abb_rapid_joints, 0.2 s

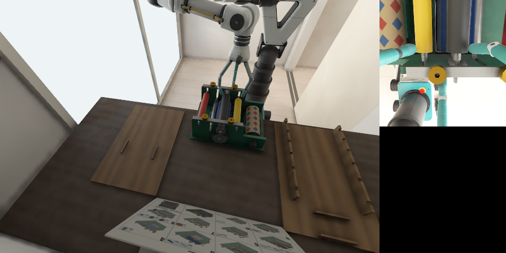R joints 107 61 -106 133 -98 80 13, 384 -187 120, 18 0 -98, -50 -86 -9, 67, tips 0 -52 199, 45 25 199, -14 8 199. Torso joints 316. Base. Camera 1041 -221 644, -61 -17 -77, -22 97 -4
MoveAbsJ [107.1,60.9,-106.2,132.9,-98.2,79.6,13.0], vmax, fine, tool0;
g_MoveTo 66.9;
Set_thumb [0.0,-51.5,199.3];
Set_index [45.0,25.5,199.4];
Set_middle [-14.3,8.0,198.9];
Set_torso [315.6];
Set_base [0.0,0.0,0.0];

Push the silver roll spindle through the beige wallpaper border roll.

MoveAbsJ [107.5,60.9,-105.8,132.3,-98.3,79.6,12.5], vmax, fine, tool0;
g_MoveTo 70.8;
Set_thumb [0.0,-51.3,199.3];
Set_index [45.4,25.8,199.3];
Set_middle [19.2,-11.3,181.2];
Set_base [0.1,-0.2,0.0];
